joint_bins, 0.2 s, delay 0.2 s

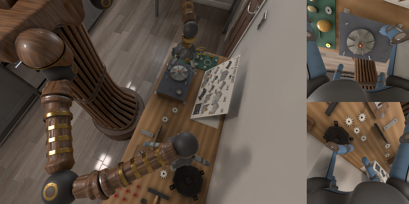R joints 70 86 -84 107 88 -96 -48, 632 -436 1136, 0 0 -100, 10 99 0, 44, tips 0 -32 179, 146 0 157, 0 32 179, -146 0 157. L joints 47 96 -104 119 -91 75 31, 586 172 1046, 0 1 -100, 75 -66 0, 173, tips 0 96 179, 146 0 158, 0 -97 179, -141 0 162. Torso joints 421. Base. Camera 558 -538 1938, -11 39 -91, 98 22 -2

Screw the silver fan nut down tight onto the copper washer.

128 128 128 128 128 128 128 57 128 128 128 128 128 128 128 128 128 128 128 128 131 129 128 123 129 128 134 193 128 123 128 128 128 128 128 134 128 128 128 128 128 128 128 128
